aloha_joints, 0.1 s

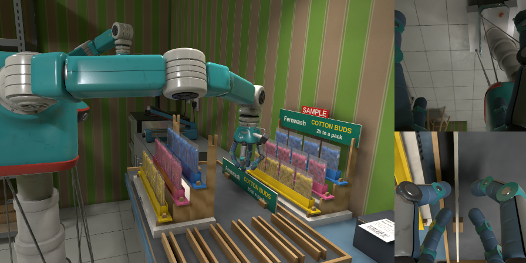R joints 89 46 -92 59 -76 78 79, 597 -286 100, 0 -1 -100, -64 77 -1, 31, tips 0 -22 123, 23 0 123, 0 23 123, -23 0 123. L joints 97 80 -58 122 -59 103 18, 333 269 321, 0 0 -100, 62 -78 0, 126, tips 0 73 123, 73 0 123, 0 -73 123, -73 0 123. Torso joints 441. Base. Camera 108 -936 372, 43 88 -21, 90 -43 3
[1.687, 1.399, -1.013, 2.136, -1.033, 1.790, 0.308, 1.00, 0.000, 0.073, 0.123, 0.073, 0.000, 0.123, 0.000, -0.073, 0.123, -0.073, 0.000, 0.123, 1.550, 0.797, -1.604, 1.030, -1.322, 1.357, 1.378, 0.25, 0.000, -0.022, 0.123, 0.023, 0.000, 0.123, 0.000, 0.023, 0.123, -0.023, 0.000, 0.123, 0.441, 0.000, 0.000, 0.000]

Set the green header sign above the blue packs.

[1.687, 1.398, -1.013, 2.136, -1.032, 1.790, 0.308, 1.00, 0.000, 0.073, 0.123, 0.073, 0.000, 0.123, 0.000, -0.073, 0.123, -0.073, 0.000, 0.123, 1.541, 0.768, -1.604, 0.984, -1.325, 1.349, 1.361, 0.25, 0.000, -0.023, 0.123, 0.024, 0.000, 0.123, 0.000, 0.024, 0.123, -0.023, 0.000, 0.123, 0.441, 0.000, 0.000, 0.000]
